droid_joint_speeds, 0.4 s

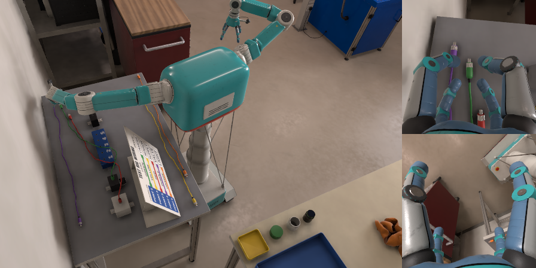R joints 69 108 -42 129 121 -98 -45, 282 -392 318, 0 0 -100, 0 100 0, 126, tips 0 -73 123, 72 0 123, 0 72 123, -72 0 123. L joints 47 84 -71 62 -47 30 -85, 545 656 88, 67 -6 -74, 46 -75 48, 38, tips 0 26 123, 25 0 123, 0 -26 123, -26 0 123. Torso joints 488. Base. Camera -940 757 1419, 48 -39 -78, -57 -82 6

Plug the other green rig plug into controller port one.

[0.00, 0.01, 0.00, 0.00, 0.00, 0.00, 0.00, 0.00, 0.000, 0.000, 0.000, 0.000, 0.000, 0.000, 0.000, 0.000, 0.000, 0.000, 0.000, 0.000, -0.12, -0.30, 0.04, -0.28, 0.00, -0.15, -0.07, 0.69, 0.000, 0.000, 0.000, 0.000, 0.000, 0.000, 0.000, 0.000, 0.000, 0.000, 0.000, 0.000, 0.000, 0.000, 0.000, 0.000]
